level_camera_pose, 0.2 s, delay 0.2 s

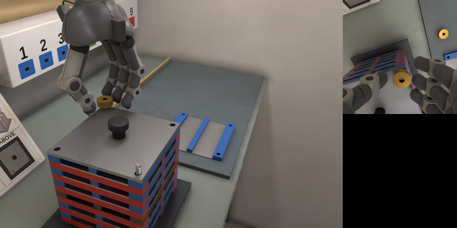R -116 260 492, 0 100 0, 67 0 74, 39, tips 0 -32 176, 30 30 178, 0 30 178, -30 29 178. Base. Camera 462, 2 51 86, 100 -4 0
R471565373500600500567500574039t500500500i500500500m500500500r500500500 B500500500

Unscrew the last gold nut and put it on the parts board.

R471565374500600500600500503030t500508500i500493500m500493500r500492500
